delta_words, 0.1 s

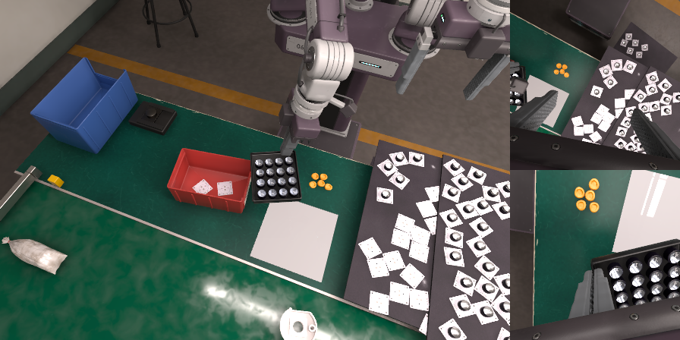R 80 621 418, -18 98 -3, 5 -2 -100, 2. L 326 405 405, 0 100 0, 99 0 -11, 110. Camera 766, 1 87 50, 100 -1 0

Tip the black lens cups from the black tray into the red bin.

R up 5 away 4 cw 9 tipright 2 close 2 L right 0
